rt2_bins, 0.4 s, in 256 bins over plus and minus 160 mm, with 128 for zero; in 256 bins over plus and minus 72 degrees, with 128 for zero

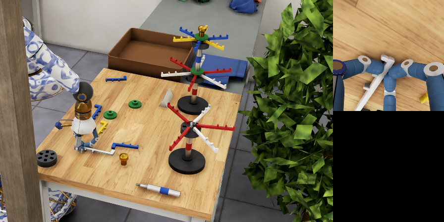R 425 -227 2, -1 0 -100, -2 100 0, 6, tips 0 -16 133, 6 6 131, -6 6 131. Base. Camera 1036 -1544 1132, -18 82 -55, 96 27 7

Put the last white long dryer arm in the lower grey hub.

0 128 128 139 128 128 128 255 128 128 128 128 128 128 128 128 128 128 128 128
